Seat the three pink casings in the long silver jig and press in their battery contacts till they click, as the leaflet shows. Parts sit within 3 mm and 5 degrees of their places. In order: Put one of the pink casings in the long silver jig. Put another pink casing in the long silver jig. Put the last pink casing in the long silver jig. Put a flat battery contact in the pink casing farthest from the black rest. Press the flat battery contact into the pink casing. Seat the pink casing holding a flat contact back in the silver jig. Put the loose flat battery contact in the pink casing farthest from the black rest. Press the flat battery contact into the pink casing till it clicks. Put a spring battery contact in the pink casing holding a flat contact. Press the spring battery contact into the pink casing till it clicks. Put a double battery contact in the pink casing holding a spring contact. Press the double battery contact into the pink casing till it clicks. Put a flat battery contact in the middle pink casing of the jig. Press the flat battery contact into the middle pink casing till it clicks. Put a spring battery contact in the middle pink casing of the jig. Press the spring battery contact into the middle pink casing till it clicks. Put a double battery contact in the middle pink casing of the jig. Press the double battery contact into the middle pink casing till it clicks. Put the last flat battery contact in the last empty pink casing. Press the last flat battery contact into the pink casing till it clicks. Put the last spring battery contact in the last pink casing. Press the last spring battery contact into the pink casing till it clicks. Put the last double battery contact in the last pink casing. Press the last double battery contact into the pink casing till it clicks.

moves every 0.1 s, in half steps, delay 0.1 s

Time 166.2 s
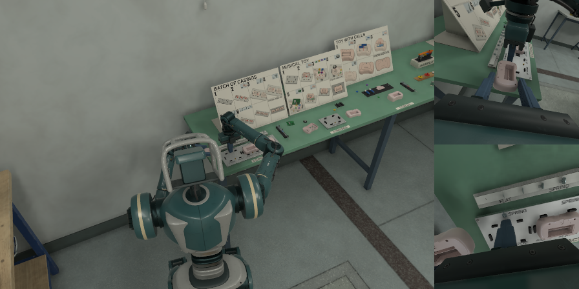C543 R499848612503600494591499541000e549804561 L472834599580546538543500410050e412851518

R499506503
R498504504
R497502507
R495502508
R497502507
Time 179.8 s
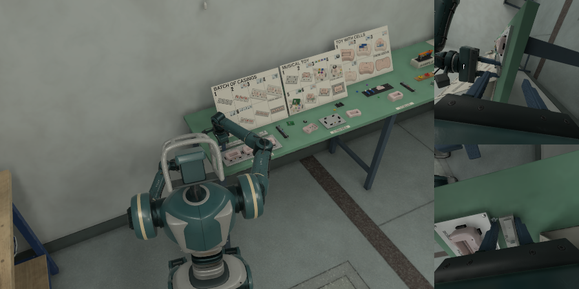C543 R488851621505600504458499591036e538801565 L465851602592513537489599493069e395856510

R481504493
R481504493
R480504494
R480504494
R480504494
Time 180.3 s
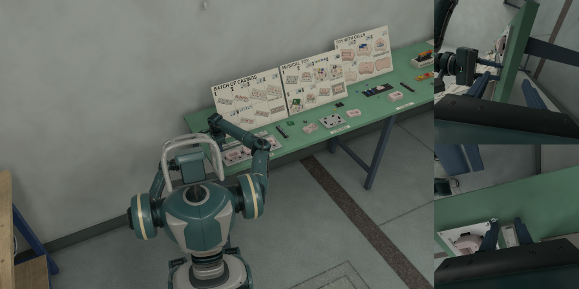C543 R483851619505600504458499591036e535802565 L465851602592513537489599493069e395856510

R480504494
R481504493501502502500
R481504493
R480506494
R482506494
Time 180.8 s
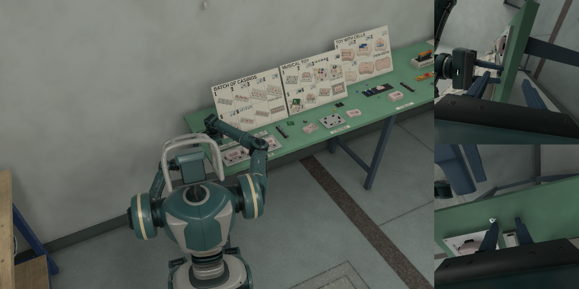C543 R479851618506600504459498591036e532802566 L465851602592513537489599493069e395856510

R488506496
hold
hold
hold
hold
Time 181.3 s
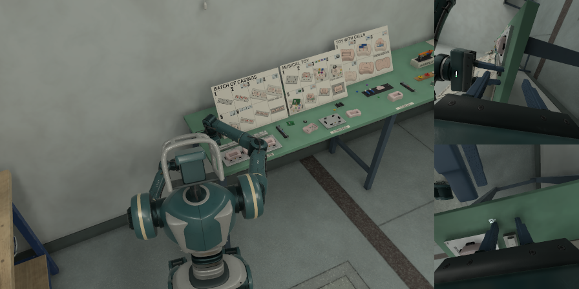C543 R478851617506600504459498591036e532802566 L465851602592513537489599493069e395856510

hold
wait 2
R500504500501500502480 L492502498500500500460
R504502502 L485502495500500500460
R503498505 L481502496500500500460
R503490505500502500500 L482502497500500500460
